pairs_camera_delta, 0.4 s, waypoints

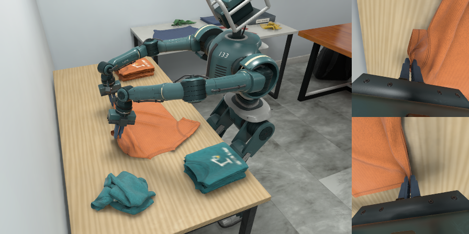R -335 -73 1494, 6 80 59, -92 27 -27, 4. L -257 81 1221, -28 84 46, 89 5 44, 6. Base. Camera 1619, 0 -82 -57

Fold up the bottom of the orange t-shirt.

R: position x=-2 y=+10 z=+5 rotation rx=+3.0 ry=+4.5 rz=-6.5 grip=-4 | L: position x=+0 y=+0 z=+0 grip=+1 | base forward=+0 left=+0 turn_left=+0.0
